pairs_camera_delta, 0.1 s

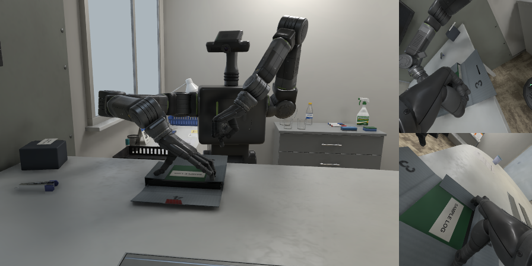R -44 133 921, 0 98 20, 99 3 -14, 96, tips 14 -36 106, 21 130 107, 4 129 108, -12 131 105, -31 125 84. L 80 36 1093, -4 100 7, 100 4 4, 0, tips 21 -44 80, 18 -48 125, 6 -43 74, -10 -40 67, -22 -38 60. Camera 346, 0 -98 -21

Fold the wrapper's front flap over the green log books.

R: position x=+1 y=+3 z=+1 rotation rx=+0.3 ry=+0.0 rz=+0.3 thumb thumb_x=+2 thumb_y=+1 thumb_z=+1 index index_x=+0 index_y=+0 index_z=+0 middle middle_x=+0 middle_y=-4 middle_z=+2 ring ring_x=+0 ring_y=+0 ring_z=+0 little little_x=+0 little_y=+0 little_z=+0 | L: position x=-4 y=-1 z=+27 rotation rx=-3.0 ry=+17.0 rz=-0.5 thumb thumb_x=+1 thumb_y=+0 thumb_z=+0 index index_x=-1 index_y=+0 index_z=+0 middle middle_x=+0 middle_y=+0 middle_z=+0 ring ring_x=+0 ring_y=+0 ring_z=+0 little little_x=+0 little_y=+0 little_z=+0
